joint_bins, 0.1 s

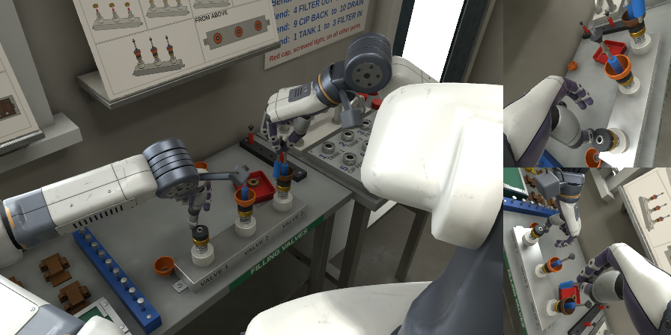R joints 85 21 -58 98 81 -77 -8, 534 49 1053, 24 5 -97, 20 97 10, 0, tips 15 41 124, 24 51 125, 6 53 125, -10 42 60, -21 40 54. L joints 92 62 -87 127 62 -74 62, 500 210 919, 0 0 -100, -99 12 0, 37, tips 5 -21 123, 24 -73 125, 6 -73 126, -10 -40 66, -21 -39 59. Torso joints 588. Base. Camera -88 152 1484, 79 -6 -61, -8 -100 0

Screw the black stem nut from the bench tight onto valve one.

129 127 128 127 129 127 128 0 128 128 128 128 128 128 128 128 128 128 128 128 128 128 128 131 127 126 131 129 126 131 90 129 128 128 128 128 128 128 128 128 128 128 128 128 128 128 126 128 128 128
